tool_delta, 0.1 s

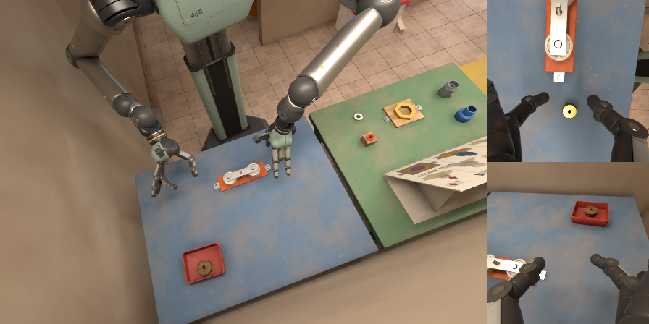R -284 756 275, 43 57 -70, -85 0 -53, 62, tips 0 -41 145, 23 102 129, 0 39 146, -23 99 132. L 17 814 391, -23 97 -9, -30 2 95, 52, tips 0 36 145, 23 -99 132, 0 -34 147, -23 -100 132. Base. Camera 903, -10 91 40, 99 11 0

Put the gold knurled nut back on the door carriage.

R500500500500500500501t500499500i500500500m500500500r500504496 L461507508499477501501t500501500i500496496m500500500r500496496 B500500500
